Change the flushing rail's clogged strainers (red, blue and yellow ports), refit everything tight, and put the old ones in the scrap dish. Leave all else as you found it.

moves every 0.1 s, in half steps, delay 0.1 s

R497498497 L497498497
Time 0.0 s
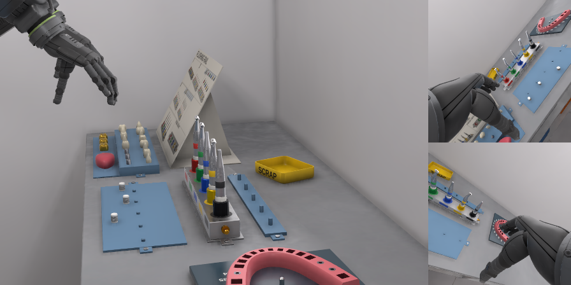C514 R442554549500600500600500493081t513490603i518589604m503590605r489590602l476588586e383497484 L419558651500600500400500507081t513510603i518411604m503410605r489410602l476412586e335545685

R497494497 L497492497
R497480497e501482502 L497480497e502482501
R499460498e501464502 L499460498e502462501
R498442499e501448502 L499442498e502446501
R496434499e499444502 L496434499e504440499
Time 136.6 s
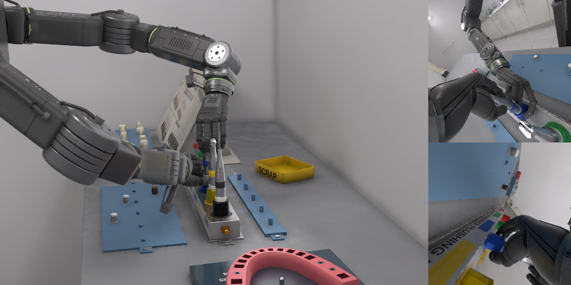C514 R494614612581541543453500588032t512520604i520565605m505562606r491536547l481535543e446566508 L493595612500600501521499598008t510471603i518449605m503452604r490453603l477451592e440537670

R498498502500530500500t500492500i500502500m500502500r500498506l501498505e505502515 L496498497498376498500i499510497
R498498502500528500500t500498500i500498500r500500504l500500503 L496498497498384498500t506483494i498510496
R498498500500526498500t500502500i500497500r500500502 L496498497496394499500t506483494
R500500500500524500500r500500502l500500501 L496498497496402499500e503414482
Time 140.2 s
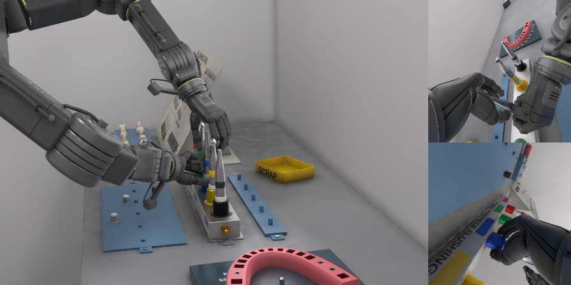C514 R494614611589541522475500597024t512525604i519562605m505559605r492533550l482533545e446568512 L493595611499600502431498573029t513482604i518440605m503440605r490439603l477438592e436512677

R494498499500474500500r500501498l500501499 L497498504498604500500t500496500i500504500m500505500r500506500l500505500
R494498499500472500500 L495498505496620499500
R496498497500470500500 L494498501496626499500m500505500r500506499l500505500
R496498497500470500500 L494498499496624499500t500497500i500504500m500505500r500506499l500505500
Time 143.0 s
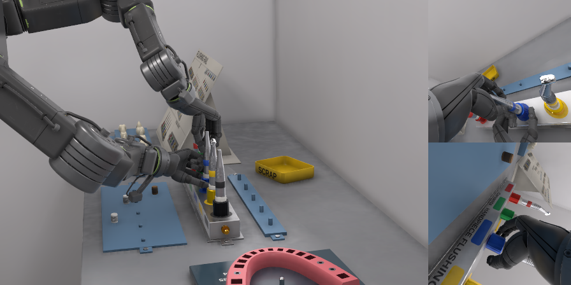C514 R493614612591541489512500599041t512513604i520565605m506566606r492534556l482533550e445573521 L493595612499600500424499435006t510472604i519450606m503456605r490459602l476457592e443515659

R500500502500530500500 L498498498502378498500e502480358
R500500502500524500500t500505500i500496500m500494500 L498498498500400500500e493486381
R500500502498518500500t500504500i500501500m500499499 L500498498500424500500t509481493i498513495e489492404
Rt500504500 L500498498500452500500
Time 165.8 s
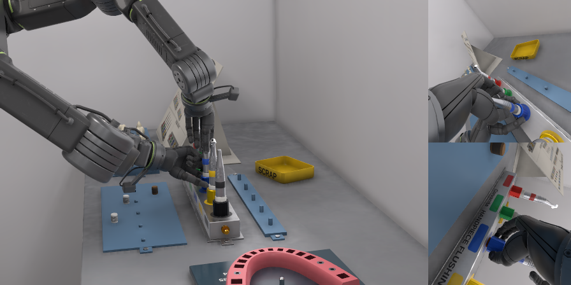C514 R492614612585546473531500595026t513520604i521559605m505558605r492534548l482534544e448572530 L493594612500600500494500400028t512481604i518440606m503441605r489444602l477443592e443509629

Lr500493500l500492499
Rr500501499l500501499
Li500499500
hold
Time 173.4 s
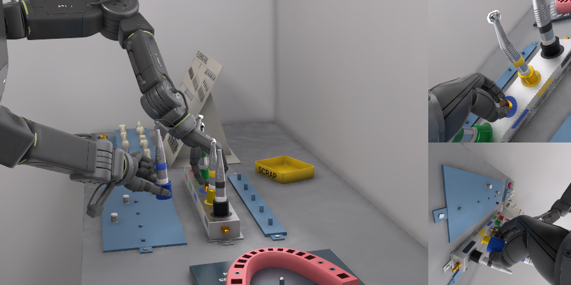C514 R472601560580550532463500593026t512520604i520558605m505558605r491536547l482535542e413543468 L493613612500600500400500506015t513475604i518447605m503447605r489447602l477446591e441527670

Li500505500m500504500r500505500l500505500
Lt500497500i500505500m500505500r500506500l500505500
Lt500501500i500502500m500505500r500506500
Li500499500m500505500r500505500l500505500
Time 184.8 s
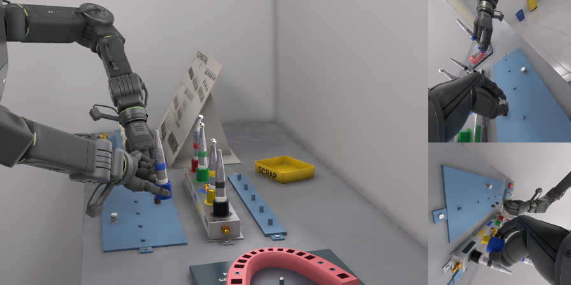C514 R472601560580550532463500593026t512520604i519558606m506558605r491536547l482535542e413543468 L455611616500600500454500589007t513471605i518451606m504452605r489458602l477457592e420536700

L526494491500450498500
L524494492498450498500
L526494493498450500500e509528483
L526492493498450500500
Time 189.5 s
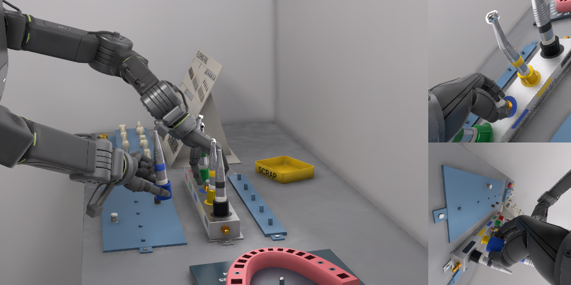C514 R472601560580550532463500593026t513520604i519558606m505557605r491536547l482535542e413543468 L493613611500600501400500506023t513479605i518443606m503444605r489444602l477444592e434550677

Li499500500
L496496501
L496482501
L498464502t500501500i500498500m500498501r500499500l500498500
L498442502m500498501
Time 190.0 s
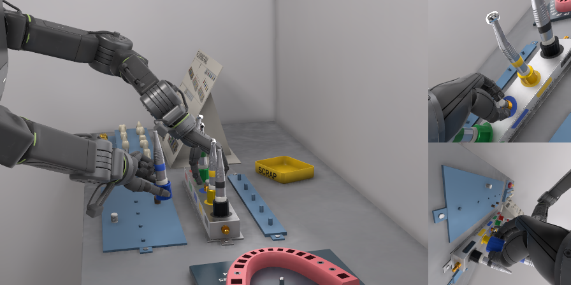C514 R472601560580550532463500593026t513520604i519558606m505557605r491536547l482535542e413543468 L493613611500600501400500506024t513479605i517443606m503443605r489442602l477441592e433550678

R497498506t500522493m500490496 L498428502m500498500e506458511
R498498524502506500500 L498414502e506450513
R498500544502512500500 L497404504e506448511
R501502573502522502500e578518543 L498392502t500504500i500496500m500496500r500496500l500496500e504438509
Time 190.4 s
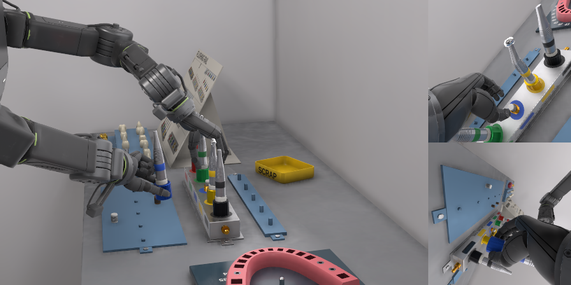C514 R472601561581550531464500593026t513520604i519558606m506558605r491536547l482535542e414543468 L493603611500600501400500506026t513480605i518441606m503441605r489441602l477439592e434544679

R502506602500532502500e603536570 L498380502t500510500i500491500m500491500r500490500l500491500e509412508
R501508626497540504500 L498376502t500512500i500489500m500489500r500489500l500489500
R501508640497544504500 L498376502e502384502
R499508648497546504500 L497392504e498394498
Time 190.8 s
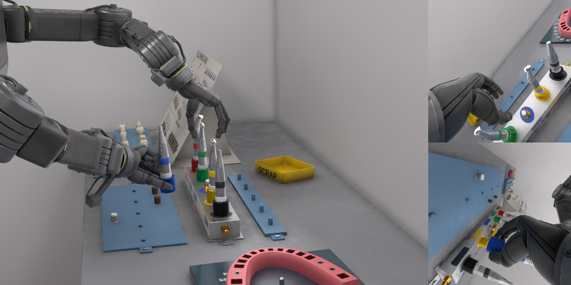C514 R473602575584551519479498598026t513520604i520558606m506558605r491536547l482535542e429548478 L493584611500600501400500506042t513488605i518433606m503433605r489433603l477431592e435532681

R497508650499546504500 L497412504e494406497
R497506648499546504500 L496440501498494500500e495434495
R502504647502544502500 L498466502498484500500e501450484
R514504625502540502500 L498486500500464500500e508448467
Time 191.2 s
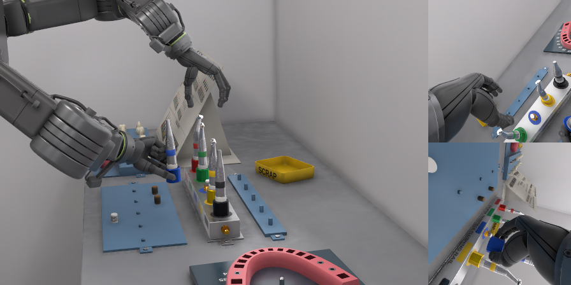C514 R475604598585553497504499600026t512520604i520558606m506558605r491536547l482535542e445562504 L493569612500600501400500505050t513492605i518429606m503429605r489430602l477427592e435517681

R534506592502530502500 L498494500500442502500e515436442
R554506549502520502500 L496498497500420500500e517420416
R568508515 L497498495500400500500e516410389
R572506493 L498498498502394498500e513414372
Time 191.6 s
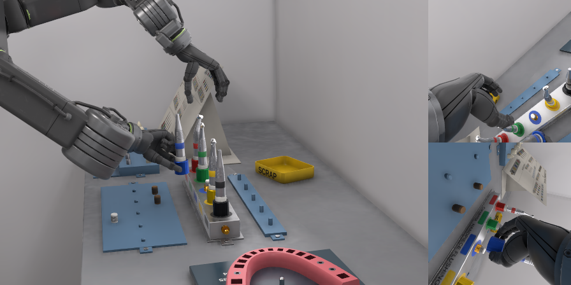C514 R479605614582554481523500597026t512520604i520558606m506558605r491536547l482535542e450569526 L493568612499600499402499478050t513492605i518429606m503429605r489430602l477427592e436507673

R568506484 L498496498502396498500e508428369
R554502485 L498494500502412498500e501448384
L498494502502432500500e499466408
R511500498 L498502502500450500500
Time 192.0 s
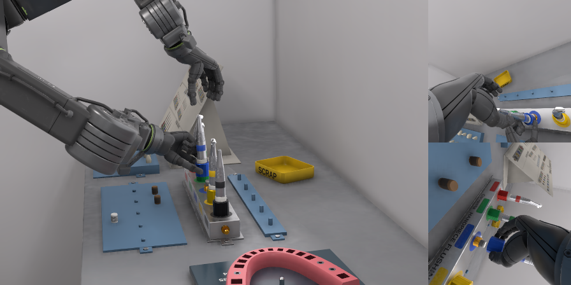C514 R490606613582554480525499597026t512520604i520558606m506558605r491536547l482535542e451567525 L493568612500600500430500429050t513492605i518429606m503429605r489429602l477427592e437494654

L498514502500464500500e505502452
L496530501500466500500e510514457
L496544501500464500500e511520451
L494552501500458500500e516530448
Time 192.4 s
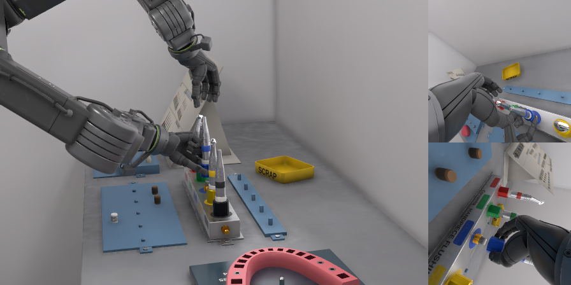C514 R492607612582554480524499597026t512520604i520558606m506558605r491536547l482535542e451567525 L493569612500600500450500413050t513492605i518429606m503429605r489429602l477427592e437492645

L496560501502454500500e514536444
L496560501502454500500t500496500i500505500m500506500r501505500l500506500e514542444
L496560501500456498500t500490500i500511500m500511500l500510500e514544446
L496552499500460498500t500490500i500510500m500505500r500505500l500504500e511542453
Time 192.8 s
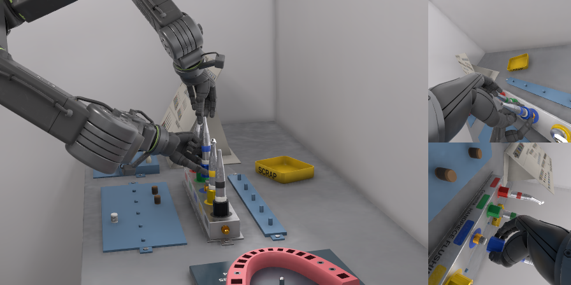C514 R492607612582554480524499597026t512520604i520558606m506558605r491536547l482535542e451567525 L493579612499600500473500404049t513492605i518430606m503430605r489430602l477429592e440497636

L496540499500468498500t500496500i500505500m500505500r500505500l500504500e507536463
L496526499500478500500i500502500m500501500r500505500l500503500e505526472
Lt500496499i500503500m500503500l500503500
L498504502t500497500i500501500
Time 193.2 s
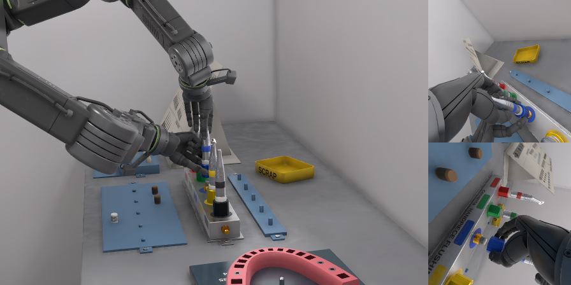C514 R492607612582554480524499597026t512520604i520558606m506558605r491536547l482535542e451567525 L493586612500600500492500400033t513484605i518439606m503438605r490437603l477436592e441503629

Lt500495499i500502499
Lt500499500i500503500m500502500r500503500l500502500
Lt500495500i500505500m500505500r500506500l500505500
Lm500505500
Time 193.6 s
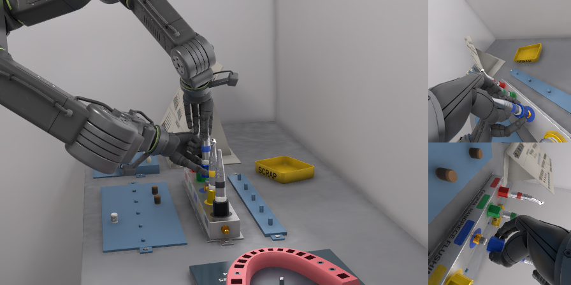C514 R492607612582554480524499597026t512520604i520558606m506558605r491536547l482535542e451567525 L493587612499600500494500400026t513480604i518442605m503440605r490438603l477438592e441503628

Lt500496500i500506500m500505500r500506499l500505500
Lt500496500i500506500m500505500r500506500l500505500
Lt500496500i500506500m500505500r500505500l500505500
Lt500496500i500506500m500505500r500505500l500506500
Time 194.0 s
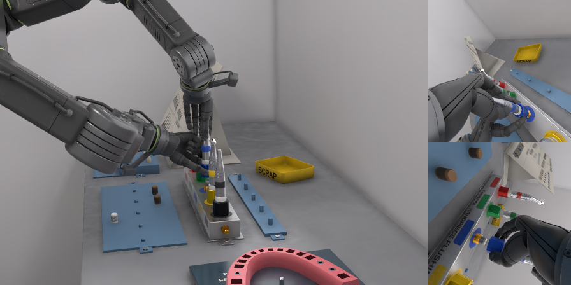C514 R492607612582554480524499597026t512520604i520558606m506558605r491536547l482535542e451567525 L493587612499600500494500400016t513476605i518449606m503446605r490445602l476444592e441503628

Lt499500500i500501500m500505500r500506500l500506500
Lm500505500r500505500l500506500
Li500500499m500506500r500505500l501506500
Lt500493498i500506498m500501499r500506500l501505500
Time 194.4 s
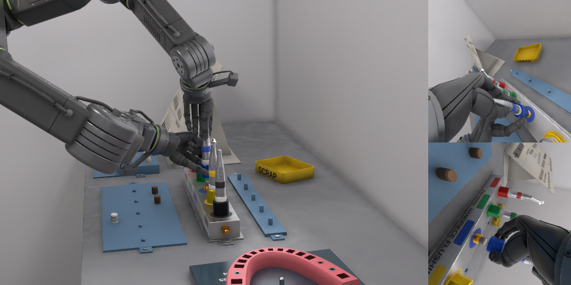C514 R492607612582554480524499597026t512520604i520558606m506558605r491536547l482535542e451567525 L493587612499600500494500400012t513476605i518450606m503451606r490452602l476451592e441503628

Lt501488497i500508498
Lt501491498i500505499
Rt500521493i500490498 Lm500502499
Li499505498
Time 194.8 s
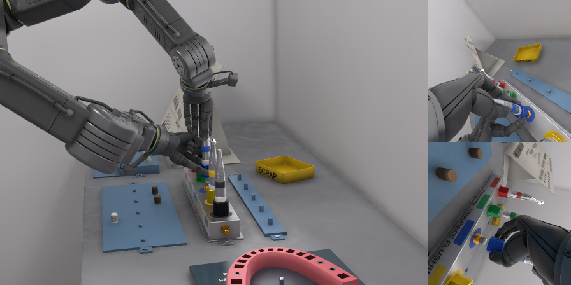C514 R492607612582554480524499597026t512520604i520558606m506558605r491536547l482535542e451567525 L493587612500600500494500400010t513474605i518452606m503451606r490458603l477456592e441503628

hold
hold
R498504502 L498504502
R500510502 L497510504
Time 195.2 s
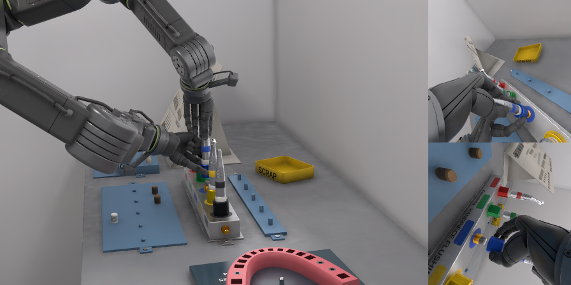C514 R492607612582554480524499597026t512520604i521558606m506558605r491536547l482535542e451567525 L493587612500600500494500400010t513474605i518452606m503451606r490458602l477456592e441503628

R499516504 L497518504
R497520504 L498520502
R498518502 L498518502e507522505
R498516502 L496516501
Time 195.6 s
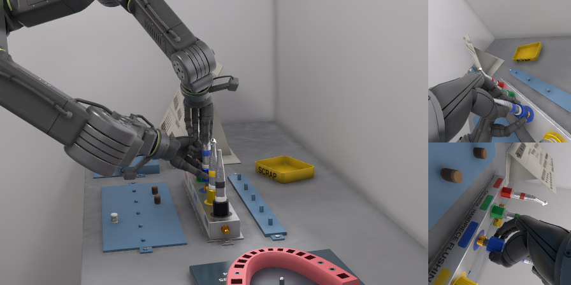C514 R492610612582554480524499597026t512520604i521558606m506558605r491536547l482535542e450568525 L493590612499600500494500400010t513474605i518452606m503451606r490458602l477456592e441505628

R498514500 L496514501
R498510502 L496512501
R498508500 L498510502
R498506502 L498508500
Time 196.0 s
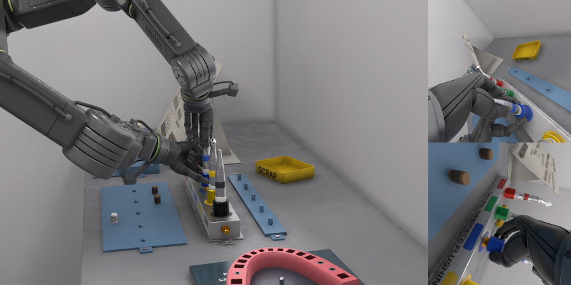C514 R492612612582554480524499597026t512520604i521558606m506558605r491536547l482535542e450569526 L493592612500600500494500400010t513474605i518452606m503451606r490458602l477456592e442507629

hold
R498502502
hold
L496498501
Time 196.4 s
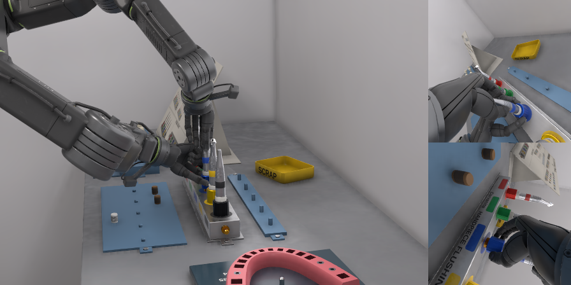C514 R492613612582554480524499597026t512520604i521558606m506558605r491536547l482535542e449570526 L493593612499600500494500400010t513474605i518452606m503451606r490458602l477456592e442508629

Rt501522493m499490497
hold
L498500502t501488497i499508498m501504498
R498502500 L498502502t501484495i499510497m501505498
L498504502
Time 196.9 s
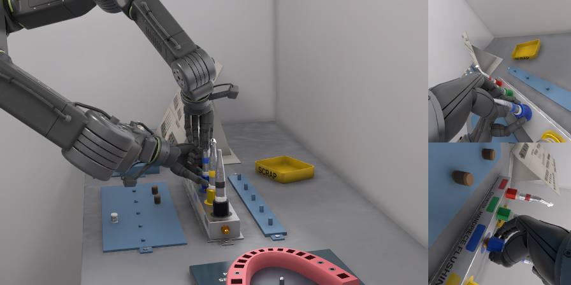C514 R492613612582554480524499597026t512520604i521558606m505558605r491536547l482535542e449570526 L493593612500600500494500400009t513473605i518452606m503451606r490458602l477456592e442508629

R498504502 L496504501i499511496
Rt501511497i499495499m500495498 L498504500500508500500m500505497e502510509
R498502502t499500500i500499500m500499500 L496502499500520500500m500504498e505506517
R498500500500496498500t500499500i500501500m500501500 L496502499500542500500t500483494i499513495e505502540
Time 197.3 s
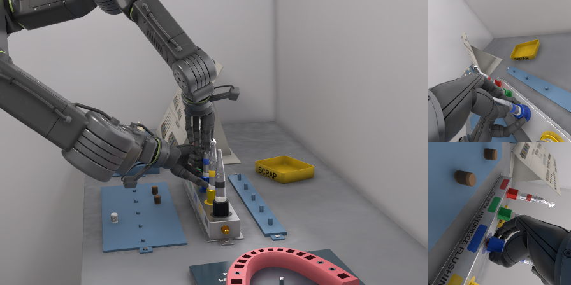C514 R492614612582554480524499597027t512519604i521558606m505558605r491536547l482535543e449570526 L493594612500600500492500400009t514473605i517451606m503452605r490458602l477456592e443509629

R498500500501488496500t500499500i500502500m500502500 L496502499500568500500t500481493i499514494m500505498e506500566
R498500498501476494500t500499500i500503500m500503500 L496502499500594502500t500479492i499515494e506508599
R499500496499466492500t500498500i500503500m500503500 L496500499498616500500t499480492e501504616
R499500496499458492500t500494500i500507500m500506500r500499503l500499503 L496500499498630500500e494502621
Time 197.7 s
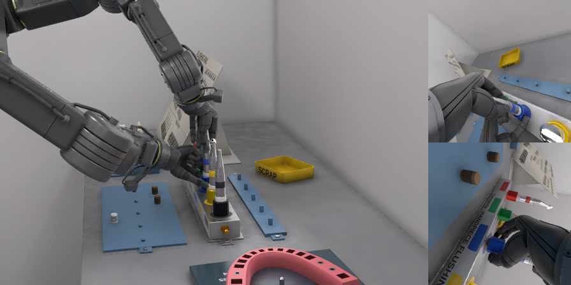C514 R492614612584553487517498599032t512517604i521561606m505561606r491536547l482535543e449570524 L493594612499600501456500410008t515472604i517451606m503453605r490458602l477456592e443508638

R499500496499454492500t500496500i499505499 L494502499498638500500t498481493e485516638
R501498496501452492500r500498506l501498505 L494502501498642500500e477536646
R501500494501450492500r500500503l500500503 L496500501498642500500
R503500494501450492500r500500503 L495500503498642500500
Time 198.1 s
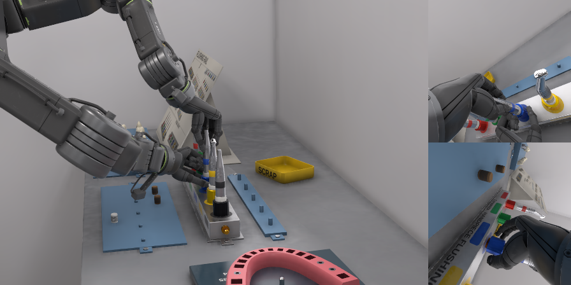C514 R493614612587548509491498600041t512513604i520566605m506566606r491534551l482534547e449566517 L493594611499600500406500465008t515472604i517451606m503452605r490458602l477456592e442510659

R501500494502450490500i500499500r500500502l500500501 L495500503500642500500t497481493
R503498494502456490500l500500501 L493502503500632500500e472504564
R503500496501464492500r500500502 L495502503498614500500
R500500498499470494500l501500501 L497500504498596500500e491496517
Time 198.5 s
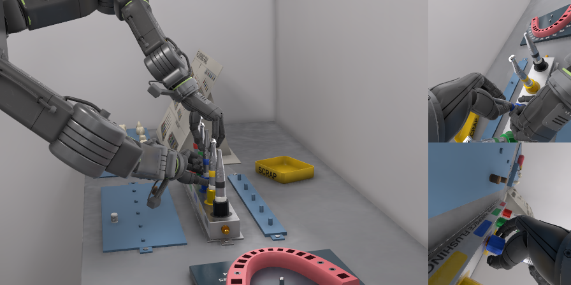C514 R493614612584544532465498594041t512513604i520565605m506566606r491534554l481534548e448564511 L493594611499600501408498540008t514472604i517451606m503452605r490458602l477456592e437512674

R500500498499474496500r500500501 L499500504498586498500e494530523
R500498498501478496500 L500500502498586498500t497482493i500516493m501507497e490590543
R500498500501482496500r500499501l500499501 L500500502498592498500e490632545
R500500500500486498500 L499500506496602499500
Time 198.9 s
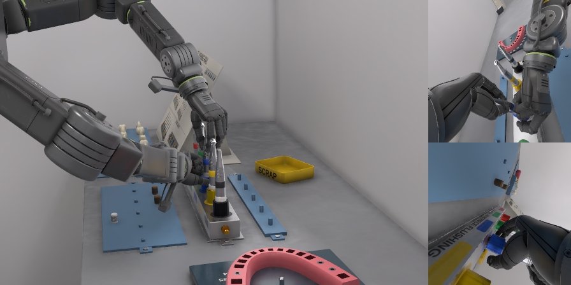C514 R493614612580541544452499588041t512513604i520565605m506566606r491534555l482534549e447564509 L493594611500600502439498579008t513473605i517452606m503452605r490458602l477456592e435515679

L499500506496616501500
Rt500504500i500496500m500495499 L499500504496626501500
Rt500505500i500495500 L500500502496624501500e538554417
Rm500495500 L500500502496612501500
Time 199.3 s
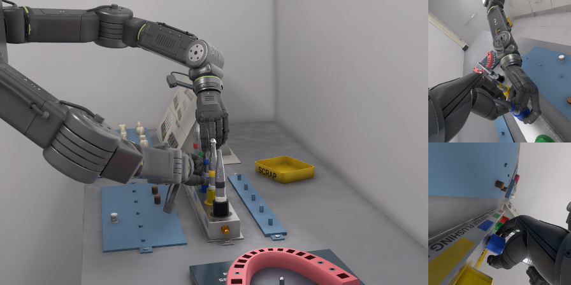C514 R493614612578541548448500585037t512514604i520563605m505564605r491534556l482533550e447565508 L493594612500600502497498600008t513473604i518452606m503452605r490458602l477456592e436534679

Rt500504500i500496500m500496500 L500500502496588499500e536504413
Rt500504500i500496500m500496500 L500500500498558500500t498487496i499510497m501504499
R498498502500504500500i500496500m500495500 L500500500500520500500t500497499i500502499m500501499
R498498502500508500500t500504500i500501500m500495500 L500500500500482500500t500501500i500499500m500499500r500499500l500499500
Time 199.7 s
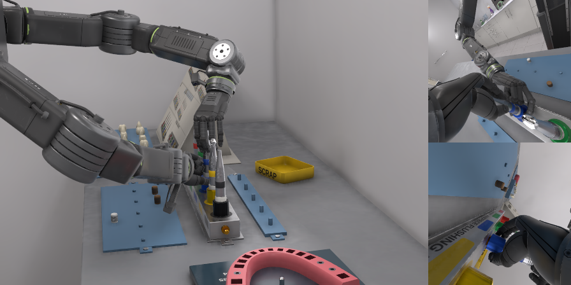C514 R494614612578541548448500585028t512519604i520560605m505559605r491534556l482533550e446565509 L493594612500600499543501590008t513473604i518452606m503452605r490458602l477456592e441537667

R498498502500514500500t500502500i500499500m500499500 L500500500502444498500t500502500m500498500r500498500l500498500e485486548
R498498502500520500500t501510498i499495499m500497498r500500498l501500499 L500500502500414498500t499502500i500499500m500498500r500497500l500497500
R498498502500526500500t502517495i499490498m499493497l501500498e510494512 L500500502500390498500t499502500i500498500m500497500r500497500l500497500e464458583
R498498502500530500500t502520494i499489497m499490496r500500497 L498498502498376500500t500506500i499493499m500493500r500492500l500492500
